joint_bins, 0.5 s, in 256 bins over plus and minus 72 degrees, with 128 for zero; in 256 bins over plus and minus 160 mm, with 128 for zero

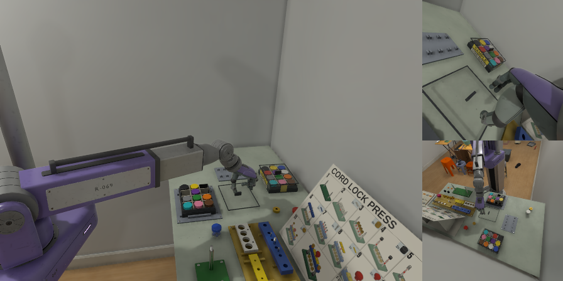R joints -42 86 135 -7 -49 12, 591 486 884, 0 0 -100, 84 55 0, 53, tips 15 13 122, 23 81 123, 6 81 123, -9 31 78, -19 33 70. Torso joints 632. Base. Camera 574 -462 1539, -11 90 -43, 99 13 1

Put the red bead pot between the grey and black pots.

137 128 193 113 123 155 147 128 128 128 128 128 128 128 128 128 128 128 128 128 128 128 128 128 128 128
